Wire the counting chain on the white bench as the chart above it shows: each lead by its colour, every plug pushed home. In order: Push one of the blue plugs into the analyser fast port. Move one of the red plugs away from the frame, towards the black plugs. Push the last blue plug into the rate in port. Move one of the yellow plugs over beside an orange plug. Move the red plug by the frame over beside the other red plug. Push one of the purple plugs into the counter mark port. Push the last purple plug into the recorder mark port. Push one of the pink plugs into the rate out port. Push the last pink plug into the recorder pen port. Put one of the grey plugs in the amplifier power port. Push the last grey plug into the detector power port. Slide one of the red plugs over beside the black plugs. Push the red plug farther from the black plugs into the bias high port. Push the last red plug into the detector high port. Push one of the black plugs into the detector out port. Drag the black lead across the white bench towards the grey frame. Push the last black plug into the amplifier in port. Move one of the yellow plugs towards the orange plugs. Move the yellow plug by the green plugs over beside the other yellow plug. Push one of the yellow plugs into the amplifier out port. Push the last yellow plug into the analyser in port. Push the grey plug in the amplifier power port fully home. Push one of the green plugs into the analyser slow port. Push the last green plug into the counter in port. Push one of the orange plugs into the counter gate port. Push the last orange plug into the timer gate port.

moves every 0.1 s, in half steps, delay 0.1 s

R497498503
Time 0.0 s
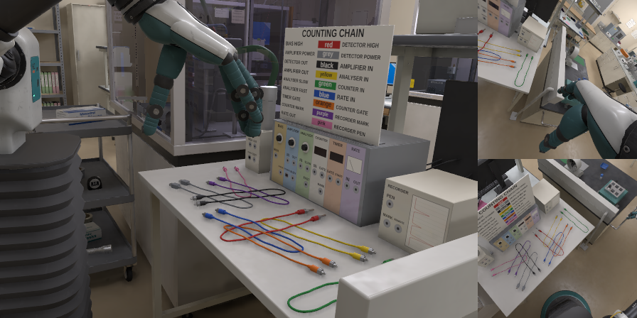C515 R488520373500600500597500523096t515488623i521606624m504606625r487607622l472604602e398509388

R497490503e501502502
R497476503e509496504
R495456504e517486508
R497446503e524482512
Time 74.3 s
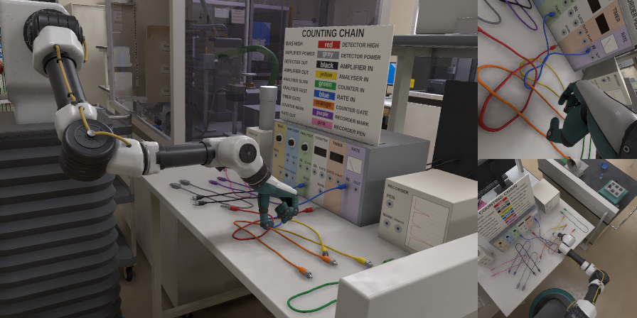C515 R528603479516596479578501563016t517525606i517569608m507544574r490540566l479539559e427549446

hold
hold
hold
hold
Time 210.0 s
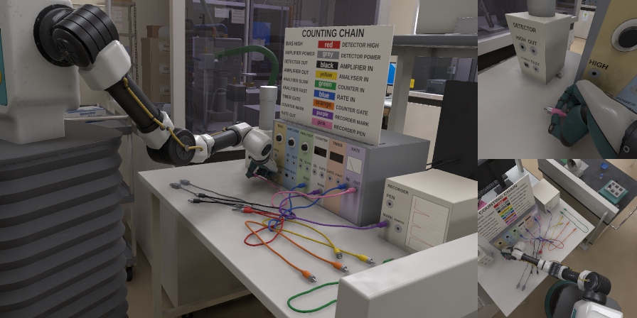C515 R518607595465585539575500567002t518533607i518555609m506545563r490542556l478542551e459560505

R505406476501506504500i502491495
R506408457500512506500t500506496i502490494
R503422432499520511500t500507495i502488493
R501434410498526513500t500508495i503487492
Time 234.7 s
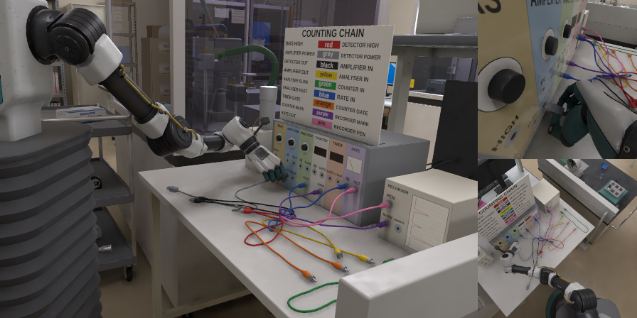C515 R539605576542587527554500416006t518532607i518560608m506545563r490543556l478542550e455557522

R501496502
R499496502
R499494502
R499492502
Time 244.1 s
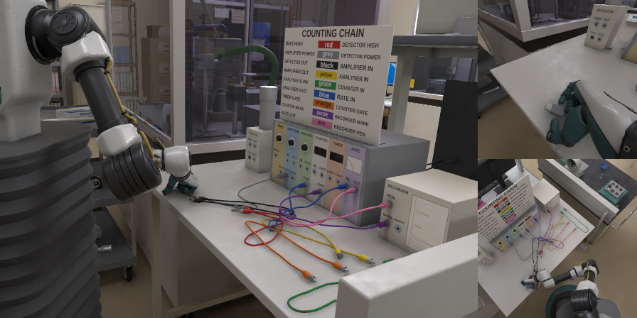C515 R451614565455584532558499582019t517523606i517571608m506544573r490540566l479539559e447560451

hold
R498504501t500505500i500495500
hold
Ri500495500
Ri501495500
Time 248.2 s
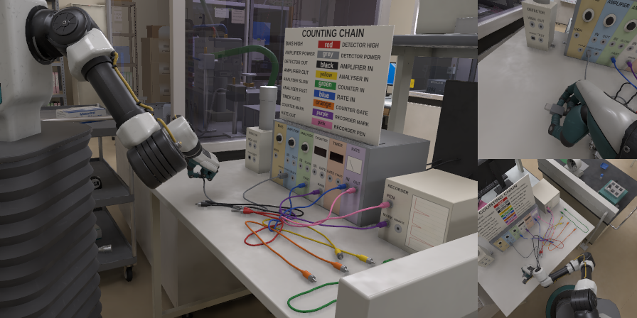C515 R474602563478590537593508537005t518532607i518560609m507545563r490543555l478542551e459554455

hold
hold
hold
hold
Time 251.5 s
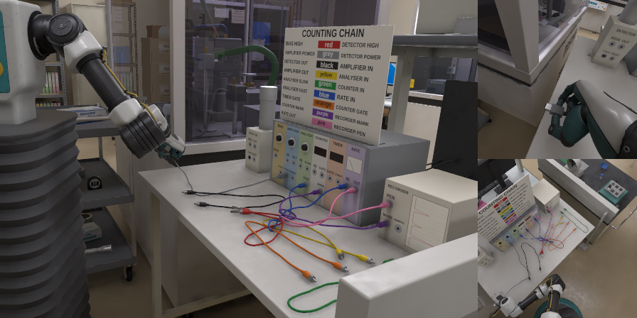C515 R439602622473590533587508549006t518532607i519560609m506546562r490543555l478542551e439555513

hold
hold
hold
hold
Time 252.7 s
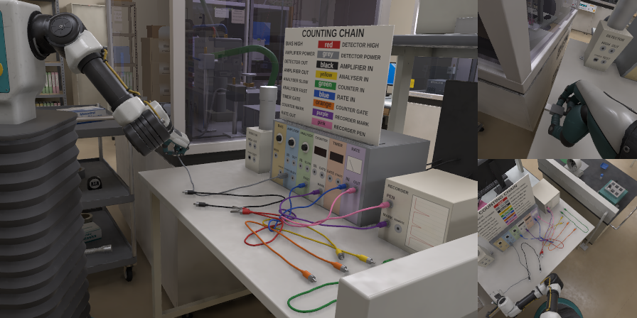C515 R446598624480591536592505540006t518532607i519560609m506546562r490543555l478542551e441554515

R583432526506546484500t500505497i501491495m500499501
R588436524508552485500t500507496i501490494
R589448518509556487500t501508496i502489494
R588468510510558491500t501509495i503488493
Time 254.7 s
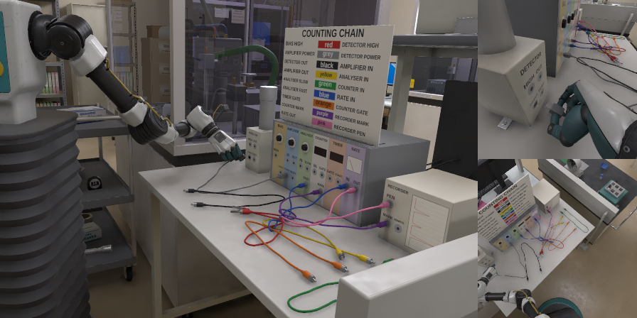C515 R505603627547584526549500413006t520532607i518560609m506546562r490543555l478542551e431560566

hold
hold
R497496497
hold
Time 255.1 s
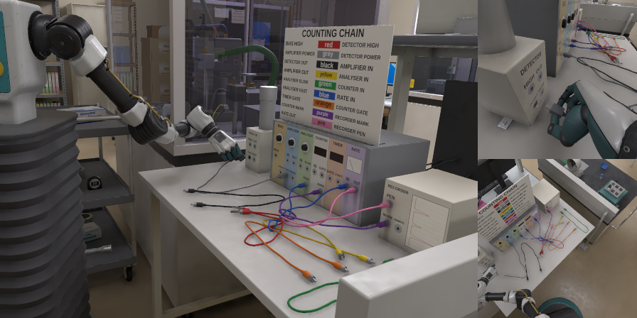C515 R505603627547584526549500413006t519532607i518560609m506546562r490543555l478542551e431560566

R499494496
hold
hold
hold
R502500501499496502500
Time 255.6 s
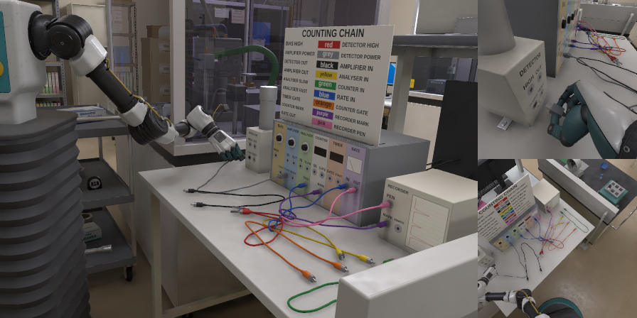C515 R505603626547584526549500413006t519532607i518560609m506546562r490543555l478542551e431560565

R507504502498492507500
R512506505496490509500
R512506505496490507500
R512502507497492505500
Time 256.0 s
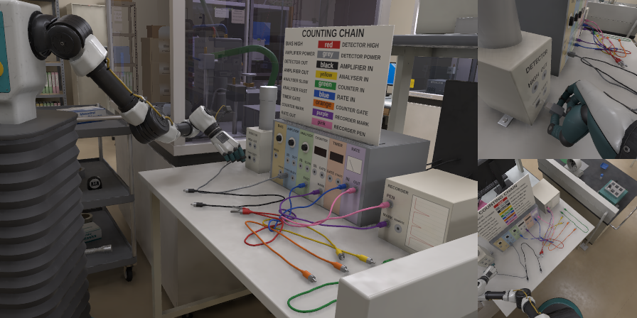C515 R507605627542587527554500416006t519532607i518560609m506546562r490543555l478542551e432559566

R512498507
R510496505
R505496503
R502494501
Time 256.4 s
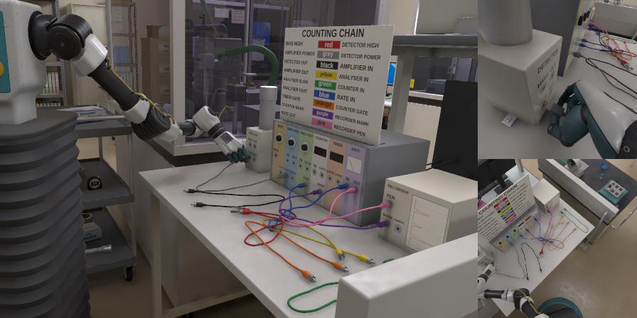C515 R509605629540588527556500417006t519532607i518560609m506546562r490543555l478542551e433557568

R502496501
R502496501t499504498i502493496m500499501
R499496502
R499494502
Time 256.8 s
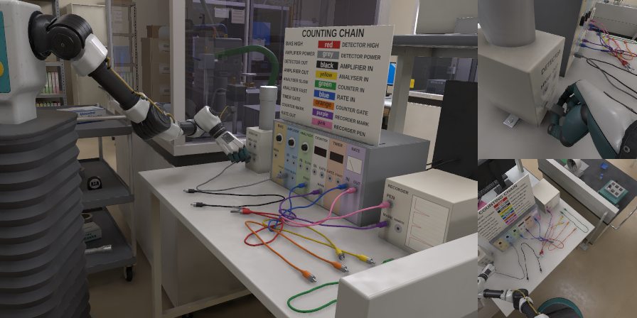C515 R510605629540588527556500417006t519532607i518560609m507545562r490543555l478542551e433557570

R499494502
R501490504t499505497i501491495
R501488504t499507496i501490494
R503486503t500508496i502489494
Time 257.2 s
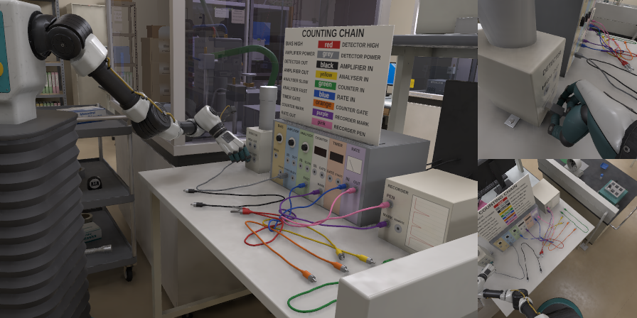C515 R510605630540588527556500417005t518532607i518560609m507545563r490543555l478542551e433556570

R503486503t500509495i502487493
R503488503t501510495i503486492
Rt501511494
hold
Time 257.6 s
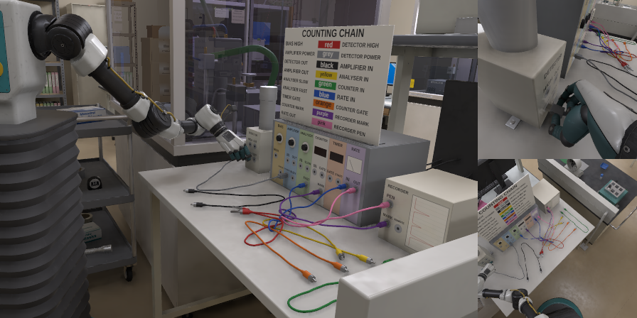C515 R511604629540588527555500417005t518532606i521561609m507545563r490543555l478542551e433556571

Rt501512494i498485491
R498492509
hold
R499492511t503517490i497480487r500500501
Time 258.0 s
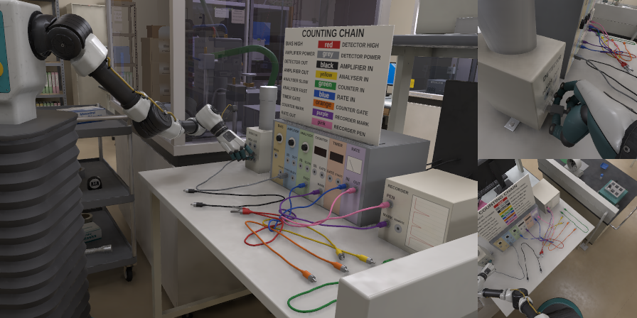C515 R511604629540588527555500416004t517533606i525560610m507545563r490543555l478542551e433556570

R501492512t503520489i497478485
R501494512t504520488i499477484
R503496512
R503496512r500500499
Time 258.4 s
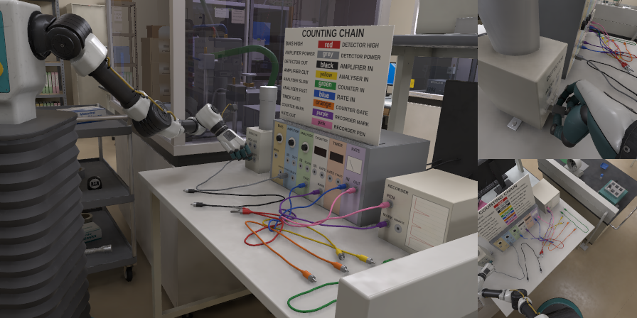C515 R512603630540588527555500417004t515533606i519561610m507545563r490543556l478542551e433555572

R506496513
R508496514
R509496516
R507494517
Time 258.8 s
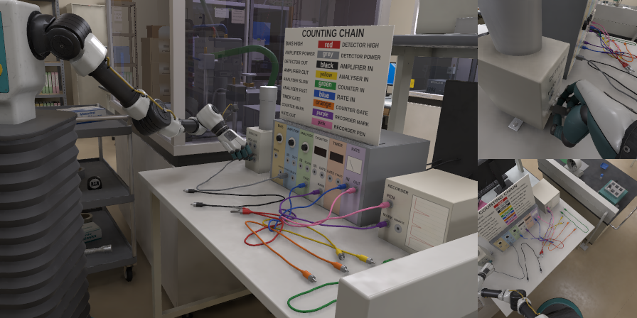C515 R512604631540588527555500417005t515533606i518561610m507545563r490543556l478542551e433554573

R507492517
R507490517
hold
hold
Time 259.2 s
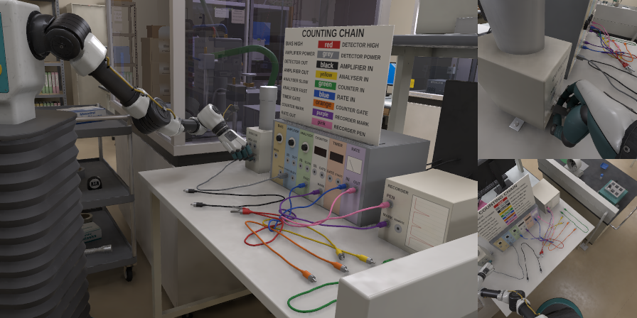C515 R513604631540588526555500416005t515533606i518561610m507545563r490543556l478542551e433554575

R509490516
R509488518
R511486518
R511486518
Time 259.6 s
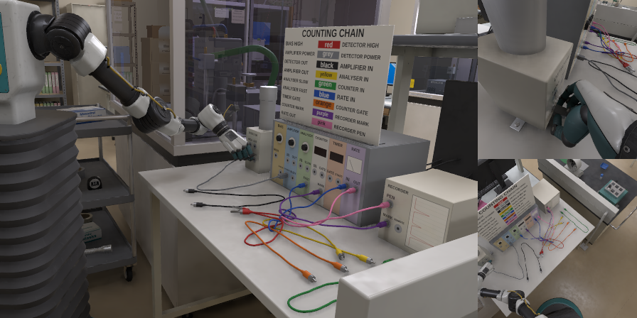C515 R513604631540588526555500416005t514533606i518561610m507545563r490543556l478542551e433553576

hold
hold
hold
R500490506502500499500
R495496497t505516491i504481488
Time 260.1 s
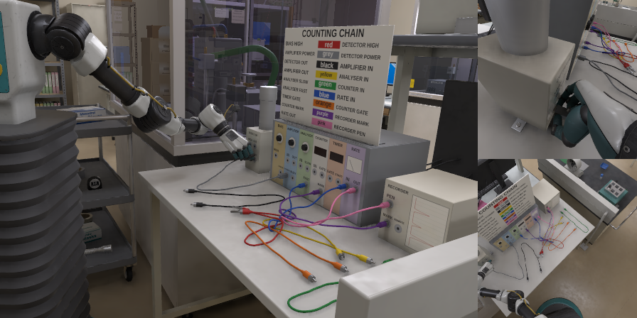C515 R514604632540588526555500417005t514533606i518561610m507545563r490543556l478542551e433553577

R494496495500500500500t501506497i501493497
Rt500499500i500501500
Rt499496501i500504500
Rt499494502i500505500
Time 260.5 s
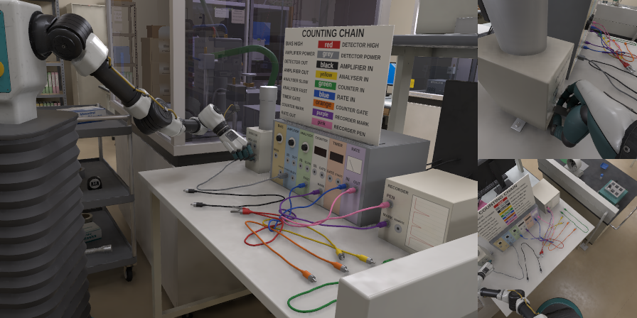C515 R513604632540588526555500416006t514532606i518562610m507545563r490543556l478542551e433554575

Rt500492501i499508499m500499505r500500503l500499504
Rt502496499i499505498m500498507r500499504l500499503
Ri500502498m500499504r500498507l501498506
Rt502501499i500499499m500500508r500499504l500499503
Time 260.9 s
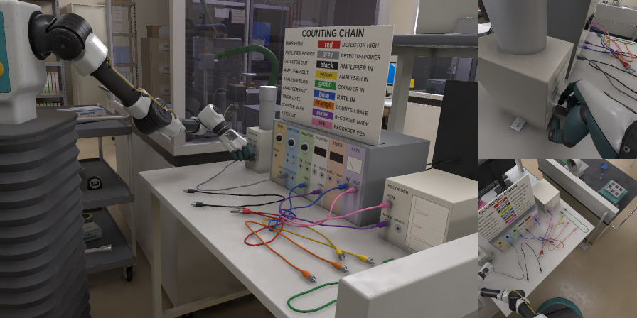C515 R513604631540588526555500416016t515525607i517570608m507543568r490542559l478541554e433554575

Rm500501507r500501504l500500503
Rm499501508r500500502l500500502
Rt501500500m499501506r500500502
Rm499501505
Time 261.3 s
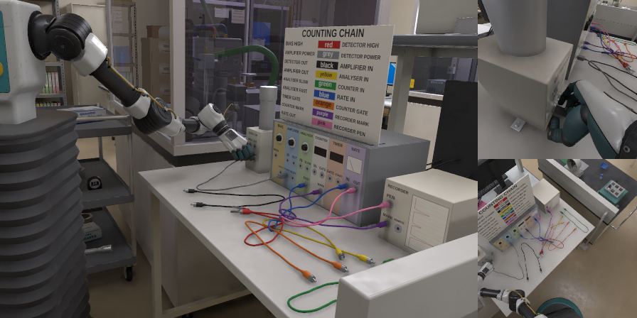C515 R513603631540588526555500416015t516526606i517569608m506543574r490541564l478540558e433554575

Rr500499501l500500501
Rr500499501
R492502494501502498500t500501499i500498499m501501499
R482504487505506494500t500504499i500496499m501500497r500500499l501500499
R472506481506510492500t501506498i501494498r500500497l501500497
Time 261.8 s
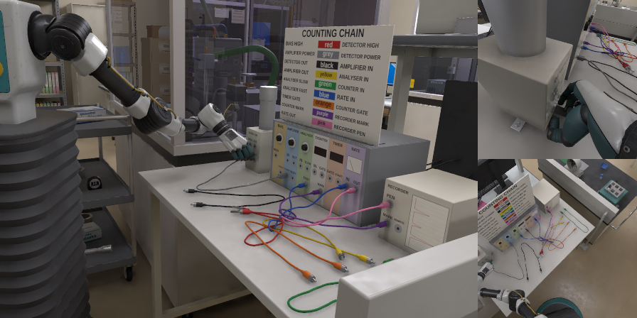C515 R513603631540588526555500416015t517526606i517568608m506543576r490540565l478540559e433554574

R470504482505510490500t501506498i501495498m500500497
R475500484504508493500t500498501i500502501m500500501r500500502l500500502
Rr500500502l500500502
Rr500500502
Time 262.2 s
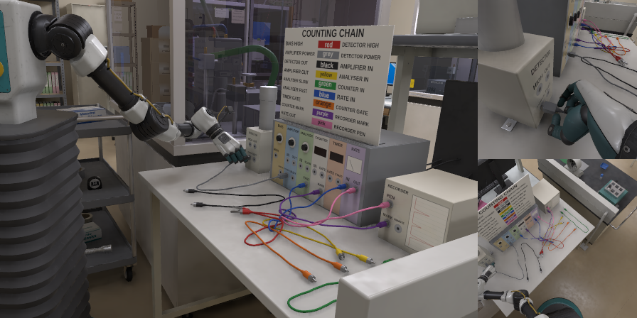C515 R508605628547584526549500413007t518531605i518563606m506543572r490540563l479539557e431558569

Rr500500501l500500501
Rt500504500i500495500
Ri500495500
Rt500504500i500495500
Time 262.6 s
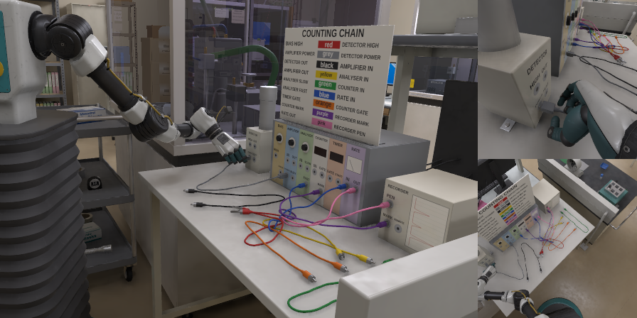C515 R508605628547584526549500413009t517529606i518564608m507543574r490540566l479539559e431558569

Rt500502500i500495500
Rt500502500i500495500
Rt500498500i501495500
Rt500496500i501495500
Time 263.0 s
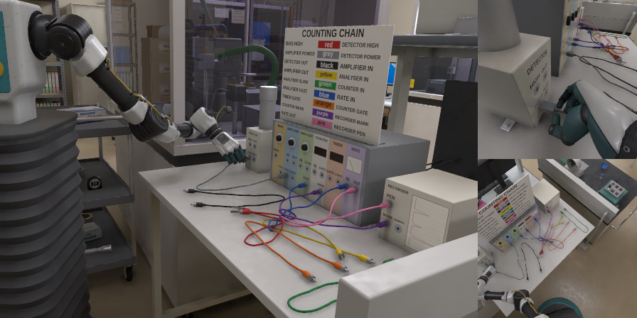C515 R508605628547584526549500413003t517533606i518558608m507543574r490540566l479539560e431558569

Ri501495500
Rt500502500i500498499
Rt501510496i501494495m500500498r500500498l500500498
Rt502518492i503488491m500500497r500500497
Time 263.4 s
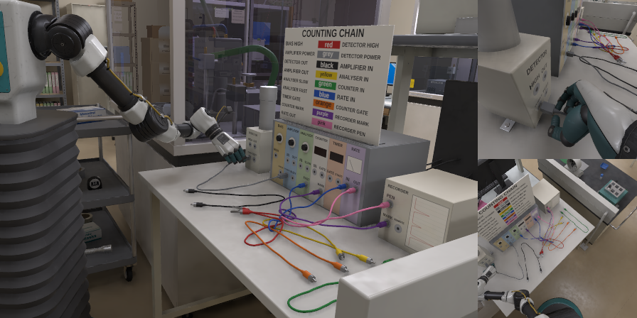C515 R508605628547584526549500413003t517531606i519555608m507543574r490540566l479539560e431558569

Rt503521489i504483488m500500497l501500497
Rt502515493i503486492m500500497r500500497
Rt502515492i503486492m500500497r500500497l501501498
Rt502516491i503485491m500500497l500500498
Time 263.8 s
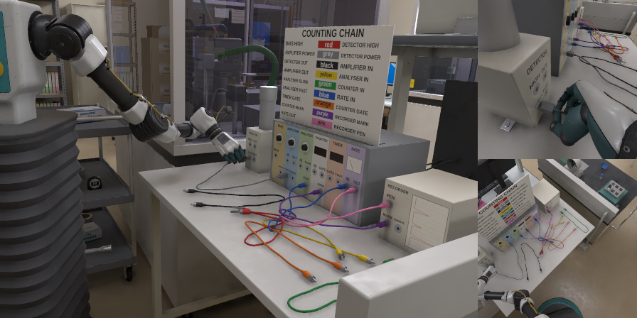C515 R508605628547584526549500413000t518537605i519552606m507543570r490540562l479539556e431558569

Rt502517490i503484489m500500497r500500497l500500498
Ri504483489m500500497l500500498
Rt503518489i504482488m500500497r500501497l500501498
Rm500500497l500501498
Rt502519488m500501498r499501498l500501498
Ri504482487m500501498r499501498
hold
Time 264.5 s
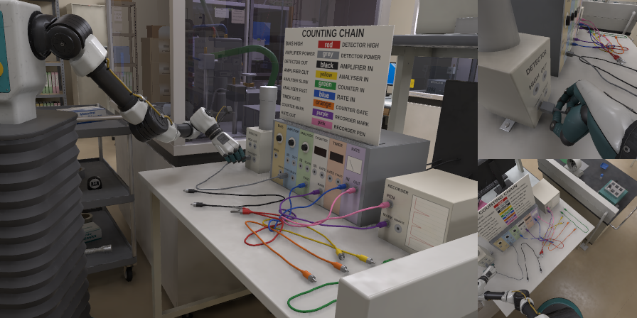C515 R508605628547584526549500413000t518538605i519552607m507544564r490541557l478541552e431558569

R501496502
R503494503r500502499l500501499
R504494505
R506494507
R507494508
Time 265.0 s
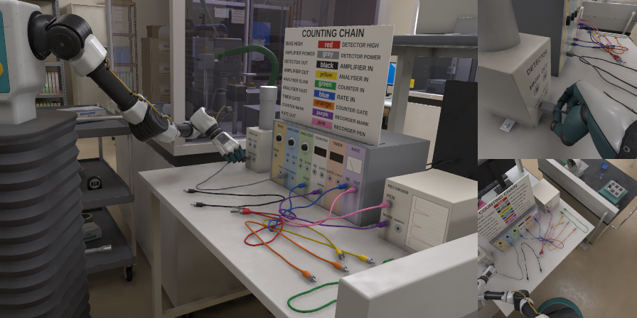C515 R508605628547584526548500412000t517538604i519552607m507544563r490543556l478542551e431558569

R507494510
R510492512
R510492514
R512492513
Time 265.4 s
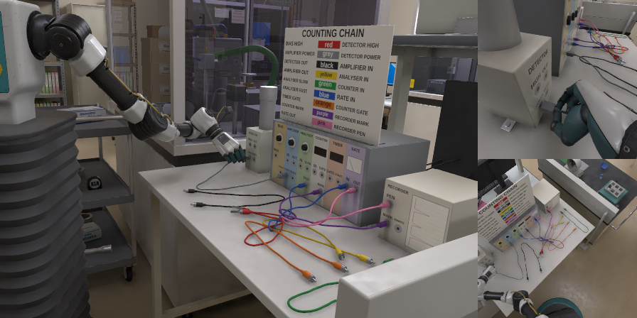C515 R508605628547584526548500412000t517538604i519552607m507544563r490543555l478542551e431558571

R508492512
R507490510501498498500
hold
hold
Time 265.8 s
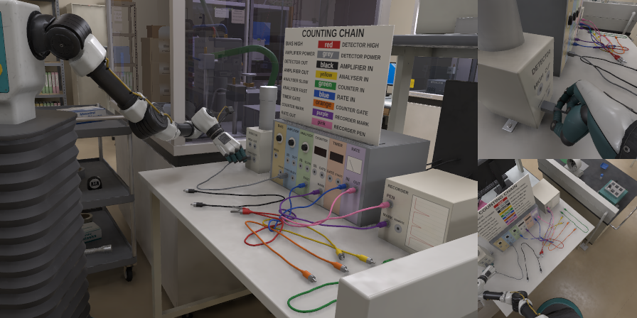C515 R509605629547584526548500412000t517539604i519553607m507544563r490543555l478542551e431557572

R501496504
R497500497500500500500t503518490m500501500
R496500495t502511494i503489492m500500502r500499502l501499502
Rt501499500i500504499m500499507r500498507l501497504
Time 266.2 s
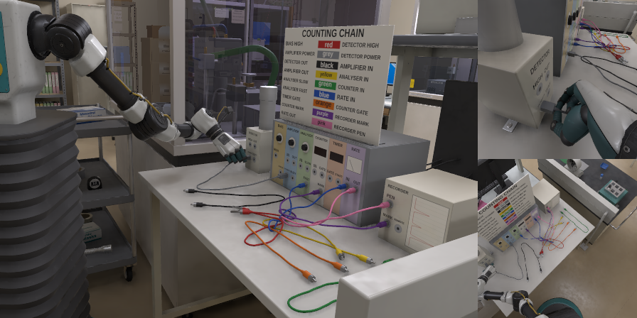C515 R509606628548584527548500413000t518538604i519552607m507545563r490543555l478542551e431558571

Rt500491502i498514501m499499508l500498505
Rt499487503i498516501r500498507l501498507
Rt499488502i498513501r500499505l500499505
Rt499494501i499504501m500500503r500499503
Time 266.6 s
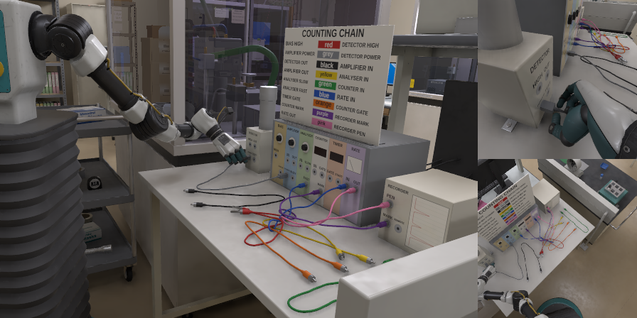C515 R509606628548584526548500412008t518531606i518564607m506544570r490541563l478539556e431558570

Rt500499500m500500505
Ri500499500m500500505
Rm500501504
R498498499m500501503
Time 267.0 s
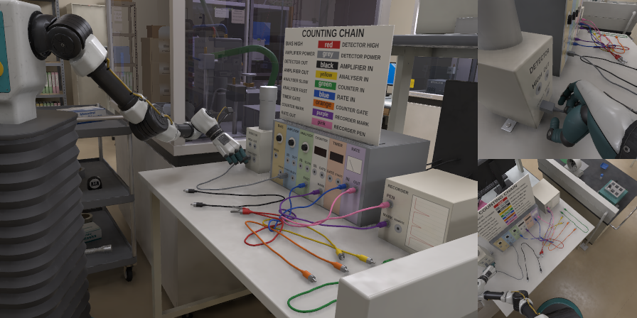C515 R509606628548584526548500412015t517525607i517568608m506543574r490540566l478539559e431558570

hold
hold
hold
R497494497m500501501
R492490494t500499500i500501500
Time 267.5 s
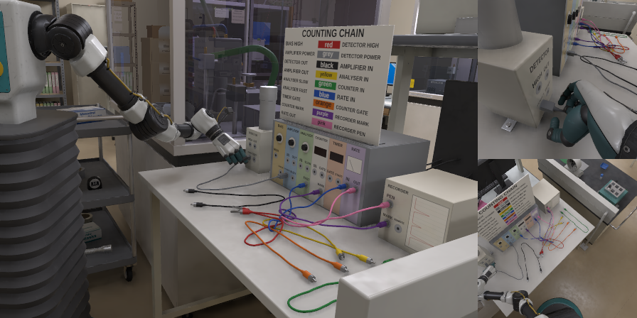C515 R509606628548584526548500412015t517526606i517568608m506543576r490540566l478539559e431558570

R485482490m500501500
R477472486
R465462479501498502500m500500499
R456458477501496504500i500499500m500499499
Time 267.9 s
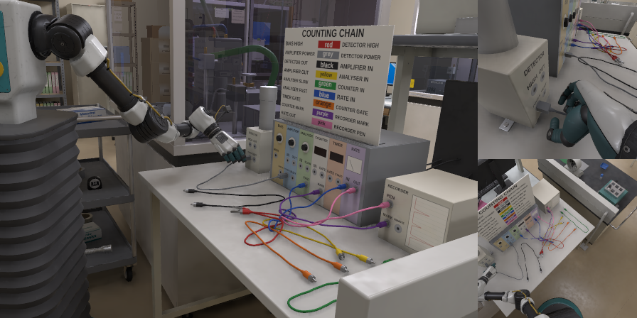C515 R506603627548584526548500412017t517525606i517569608m506544576r490540566l478539559e431559567

R455454480498486509500
R456456486496476514500
R462460497492464521500
R465464508489454526500
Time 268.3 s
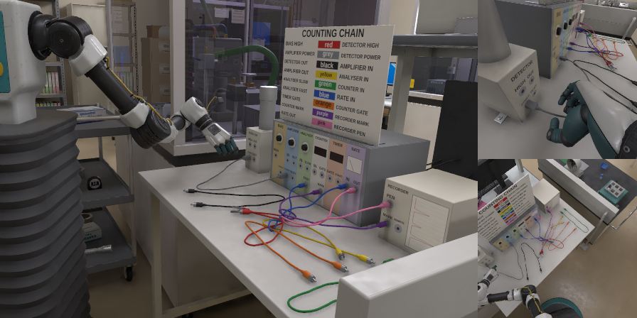C515 R497595623540587529556502417016t517525606i517569608m506543575r490540566l478539559e436560555

R467466514487446527500
R467470514488444524500
R465474514488442522500
R464478513487442520500
